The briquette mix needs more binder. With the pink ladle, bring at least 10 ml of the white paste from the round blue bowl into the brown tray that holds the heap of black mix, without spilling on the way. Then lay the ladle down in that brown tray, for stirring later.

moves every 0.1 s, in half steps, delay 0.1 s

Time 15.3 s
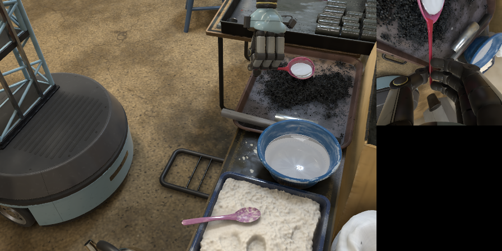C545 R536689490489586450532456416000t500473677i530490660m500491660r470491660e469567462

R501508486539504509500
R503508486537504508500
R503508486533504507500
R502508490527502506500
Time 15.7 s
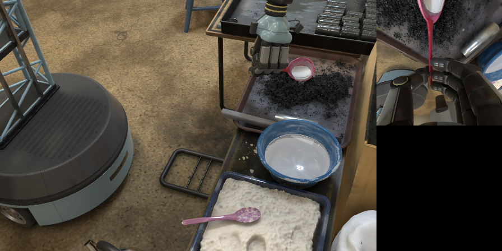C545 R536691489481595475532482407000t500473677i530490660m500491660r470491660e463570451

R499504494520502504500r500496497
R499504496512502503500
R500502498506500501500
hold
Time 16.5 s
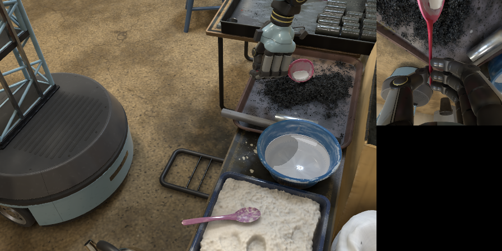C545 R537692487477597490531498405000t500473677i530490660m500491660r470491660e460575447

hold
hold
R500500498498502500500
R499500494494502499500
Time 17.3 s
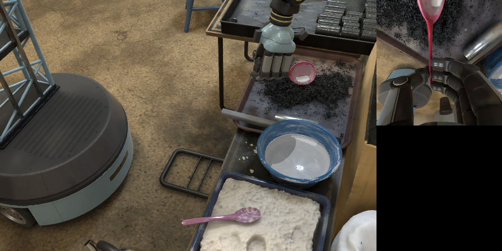C545 R537692484479596484529490405000t500473677i530490660m500491660r470491660e460573447

R504508464467506491500
R504512462466506488500
R504514464466506488500
R503516470468506489500
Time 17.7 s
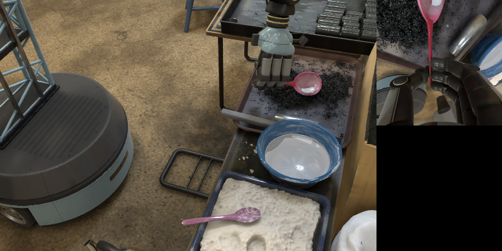C545 R538694477485592464523468408000t500473677i530490660m500491660r470491660e463571451

R503522476472506490500
R504526484476504490500
R502528492481504494500
R498526500487502495500
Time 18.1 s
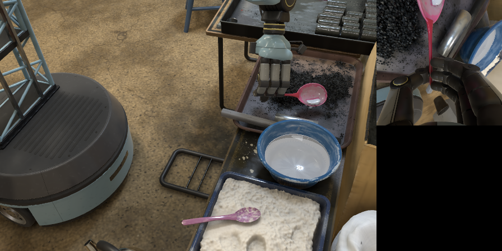C545 R539699471489584447516449416000t500473677i530490660m500491660r470491660e466573458

R498522502491500496500
R499518504495500497500
R500512502496500499500
R500506502
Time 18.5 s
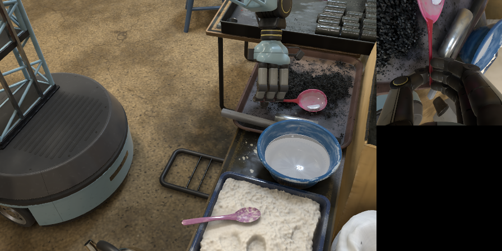C545 R539703471491580441514442420000t500473677i530490660m500491660r470491660e467577463

R500502502498500500500
hold
hold
hold
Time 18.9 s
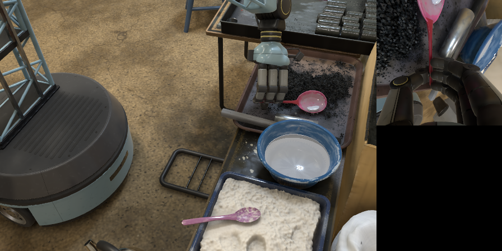C545 R538704471491579440514441420000t500473677i530490660m500491660r470491660e468578464

hold
Rt500500499i500499500m500499500r500499500
Rt500491500i500499500m500499500
Rt500492499m500499500
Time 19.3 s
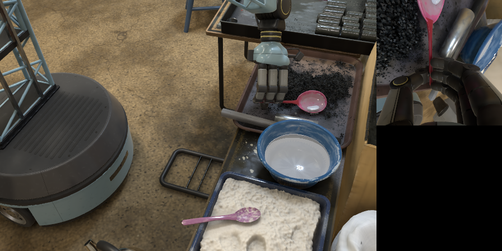C545 R538704471491579440514441420000t500472677i530490660m500491660r470491660e468578464

Rt500493499m500501500
Rt500492499i500501500m500501500r500501500
Rt500490500
Rt500492500
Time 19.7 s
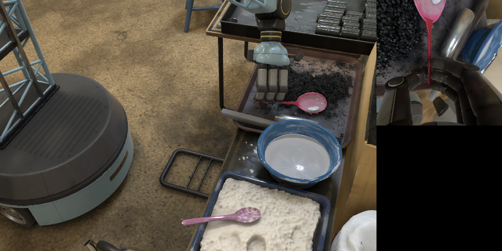C545 R538704471491579440514441420004t500464676i530490660m500491660r470490660e468578464

Rt500496500
hold
hold
hold
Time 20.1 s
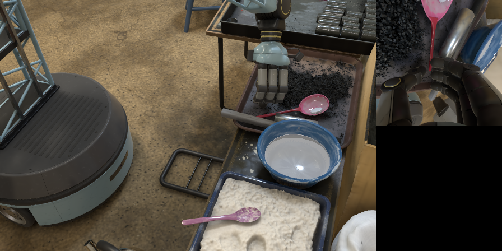C545 R538704471491579440514441420011t500457676i530491660m500491660r470491660e468578464

R502496502t500510500i500522513m500523513r500523513
R503488507t500506500i500534516m500533516r500538515
R503476515t500502500i500540515m500539515r500535514
R503464521t500494500i500527508r500534508
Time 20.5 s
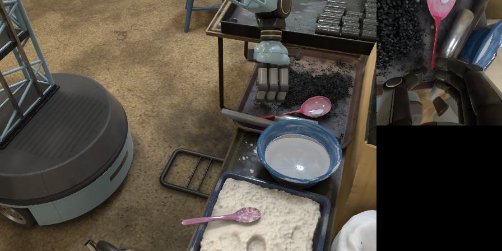C545 R539703472491579440514441420022t500462676i530506670m500507671r470508670e468577464

R504448526t500490500i500524503m500524503r500524504
R504436528t500490500i500518501m500519501r500518502
R504426530e504454493
R504420530i500507500m500507500e504454493
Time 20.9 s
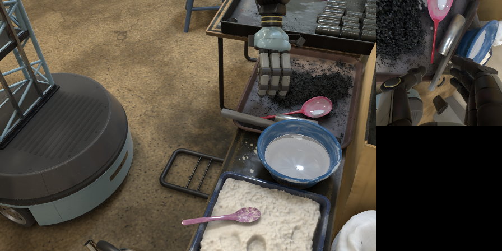C545 R540693477491579440514441421061t500455676i530539678m500540678r470542678e469570464

R506420530
R504426528
R503444521
R501466513
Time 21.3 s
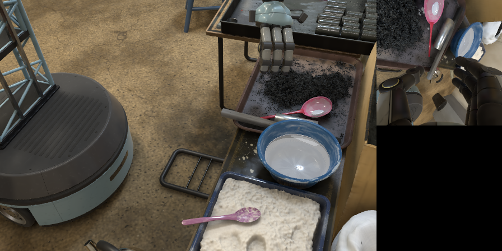C545 R540677483492579440514441420071t500451676i530546678m500546678r470546678e470560463

R501486504
hold
R500498500
hold
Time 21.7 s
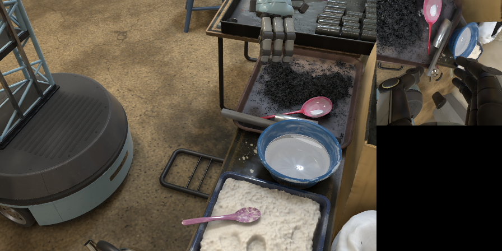C545 R541673485491579440514441420071t500451676i530546678m500546678r470546678e470557463

hold
hold
hold
hold
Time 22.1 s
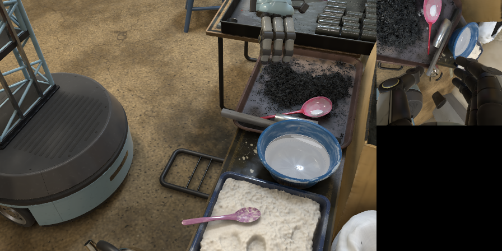C545 R541673485491579440514441420071t500451676i530546678m500546678r470546678e470557463

hold
hold
hold
hold
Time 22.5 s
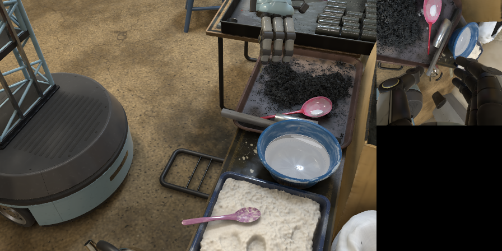C545 R541673485491579440514441420071t500451676i530546678m500546678r470546678e470557463

hold
hold
hold
hold
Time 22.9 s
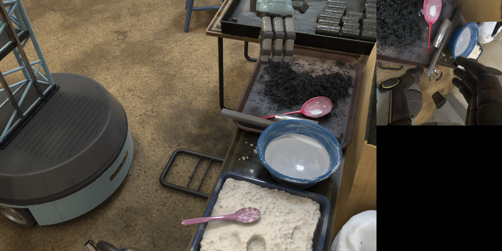C545 R541673485491579440514441420071t500451676i530546678m500546678r470546678e470557463

hold
hold
hold
hold
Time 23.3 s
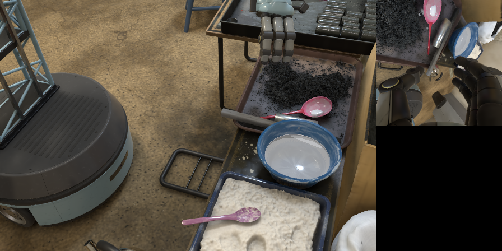C545 R541673485491579440514441420071t500451676i530546678m500546678r470546678e470557463

hold
hold
hold
hold
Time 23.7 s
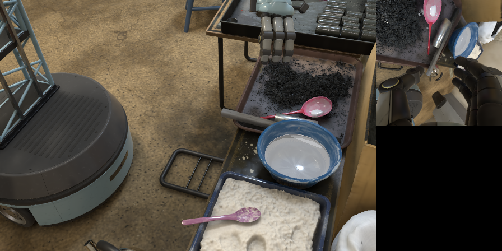C545 R541673485491579440514441420071t500451676i530546678m500546678r470546678e470557463

hold
hold
hold
hold
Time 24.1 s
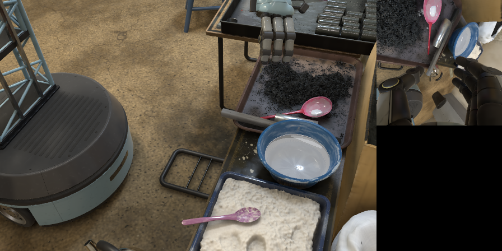C545 R541673485491579440514441420071t500451676i530546678m500546678r470546678e470557463

hold
hold
hold
hold
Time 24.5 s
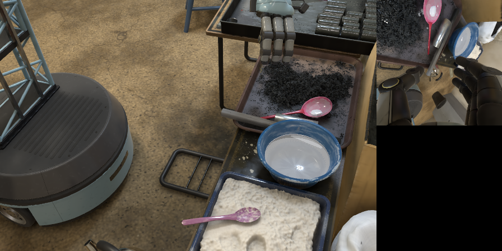C545 R541673485491579440514441420071t500451676i530546678m500546678r470546678e470557463

hold
hold
hold
hold
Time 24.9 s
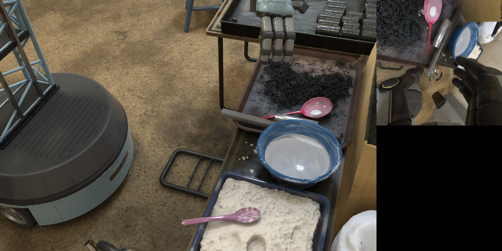C545 R541673485491579440514441420071t500451676i530546678m500546678r470546678e470557463

hold
hold
hold
hold
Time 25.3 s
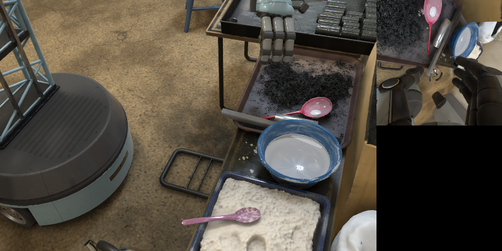C545 R541673485491579440514441420071t500451676i530546678m500546678r470546678e470557463

hold
hold
hold
hold
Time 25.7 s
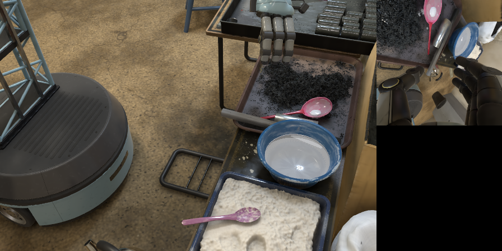C545 R541673485491579440514441420071t500451676i530546678m500546678r470546678e470557463

hold
hold
hold
hold
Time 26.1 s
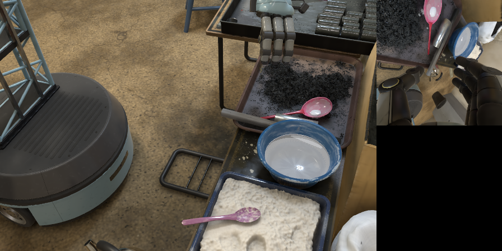C545 R541673485491579440514441420071t500451676i530546678m500546678r470546678e470557463

hold
hold
hold
hold
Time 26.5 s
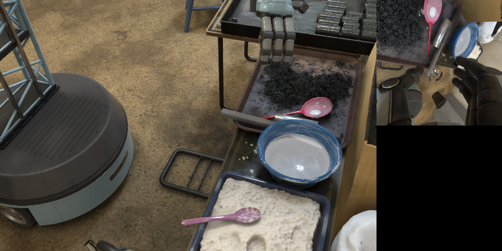C545 R541673485491579440514441420071t500451676i530546678m500546678r470546678e470557463

hold
hold
hold
hold
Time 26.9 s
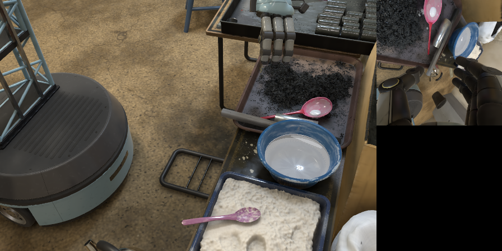C545 R541673485491579440514441420071t500451676i530546678m500546678r470546678e470557463

hold
hold
hold
hold
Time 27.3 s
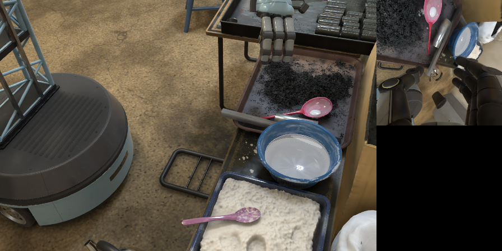C545 R541673485491579440514441420071t500451676i530546678m500546678r470546678e470557463

hold
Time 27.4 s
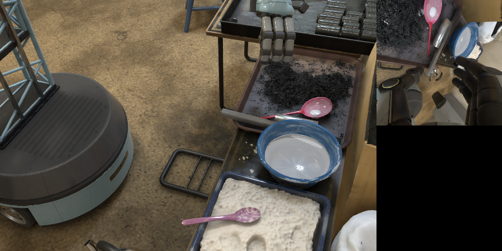C545 R541673485491579440514441420071t500451676i530546678m500546678r470546678e470557463

hold
hold
hold
hold
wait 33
done
